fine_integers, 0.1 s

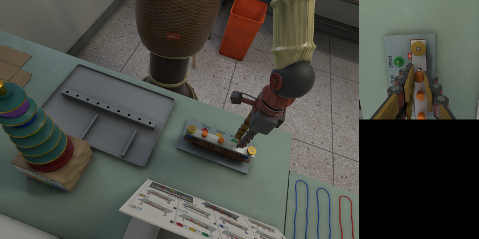R 677 249 137, 0 0 -100, 96 -26 0, 15. Base. Camera 1016 -1 743, -53 8 -84, -6 99 13
67702,24937,13665,-24960,-19053,45,1538,0,0,0

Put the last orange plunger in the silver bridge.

67741,24859,13261,-24961,-19052,43,0,5,3,0
